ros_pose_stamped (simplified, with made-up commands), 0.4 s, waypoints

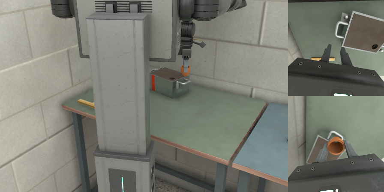R 495 -177 165, 0 0 -100, -99 -14 0, 50. L 601 51 181, 0 -1 -100, -59 -81 1, 30. Base. Camera -1040 -275 732, 88 19 -43, 20 -98 -2
right_pose: {position: {x: 0.4954, y: -0.1770, z: 0.1647}, orientation: {x: 0.755, y: -0.656, z: 0.000, w: 0.002}}
right_gripper: {position: 0.0501}
left_pose: {position: {x: 0.6009, y: 0.0511, z: 0.1808}, orientation: {x: 0.950, y: -0.312, z: 0.003, w: 0.004}}
left_gripper: {position: 0.0298}
base: {forward: 0.0000, left: 0.0000, turn_left: 0.000}

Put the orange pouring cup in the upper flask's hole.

right_pose: {position: {x: 0.4996, y: -0.1095, z: 0.1511}, orientation: {x: 0.755, y: -0.656, z: 0.000, w: 0.001}}
right_gripper: {position: 0.0462}
left_pose: {position: {x: 0.6009, y: 0.0508, z: 0.1813}, orientation: {x: 0.950, y: -0.312, z: 0.003, w: 0.004}}
